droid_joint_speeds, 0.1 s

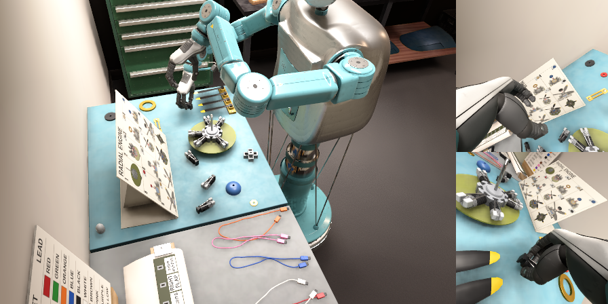R joints 30 49 -36 108 56 -60 -6, 466 -222 48, 0 0 -100, 73 68 0, 18, tips 16 30 124, 21 63 125, 4 63 126. L joints 94 6 -68 95 50 -114 85, 500 -3 323, 0 0 -100, -98 -22 0, 52, tips 15 -13 125, 21 -80 125, 4 -80 125. Torso joints 335. Base. Camera 627 930 962, -20 -66 -72, -96 27 2

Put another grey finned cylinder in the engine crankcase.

[0.22, -0.42, -0.18, 0.47, -0.60, -0.56, 0.79, 0.96, 0.000, 0.000, 0.000, 0.000, 0.000, 0.000, 0.000, 0.000, 0.000, 0.00, 0.00, 0.00, 0.00, 0.00, 0.00, 0.00, 0.46, 0.000, 0.000, 0.000, 0.000, 0.000, 0.000, 0.000, 0.000, 0.000, 0.000, 0.000, 0.000, 0.00]
